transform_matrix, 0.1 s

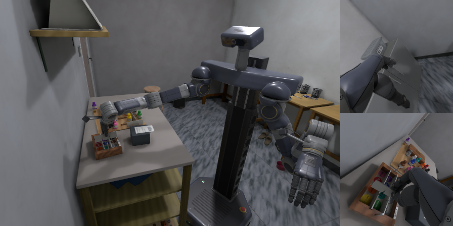R 618 -425 115, -2 -7 -100, -29 -96 7, 0, tips 15 40 123, 24 51 126, 6 52 125, -10 42 56, -22 42 51. L 341 420 172, 20 4 -98, -96 -17 -20, 96, tips 15 12 123, 21 -106 124, 4 -106 125, -13 -107 122, -28 -104 102. Base. Camera 975 439 680, -63 -64 -44, -72 69 3
right matrix: 0.958 -0.287 -0.025 0.618 -0.288 -0.955 -0.071 -0.425 -0.004 0.075 -0.997 0.115; gripper: 0.000; thumb: 0.015 0.040 0.123; index: 0.024 0.051 0.126; middle: 0.006 0.052 0.125; ring: -0.010 0.042 0.056; little: -0.022 0.042 0.051
left matrix: 0.172 -0.965 0.200 0.341 -0.985 -0.169 0.036 0.420 -0.001 -0.203 -0.979 0.172; gripper: 0.096; thumb: 0.015 0.012 0.123; index: 0.021 -0.106 0.124; middle: 0.004 -0.106 0.125; ring: -0.013 -0.107 0.122; little: -0.028 -0.104 0.102
base: 0.000 0.000 0.000

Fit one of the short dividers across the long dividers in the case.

right matrix: 0.954 -0.299 -0.018 0.619 -0.300 -0.952 -0.069 -0.424 0.004 0.071 -0.997 0.100; thumb: 0.021 0.077 0.101; index: 0.018 0.031 0.115; middle: 0.005 0.033 0.113
left matrix: 0.172 -0.965 0.200 0.341 -0.985 -0.168 0.036 0.420 -0.001 -0.203 -0.979 0.172
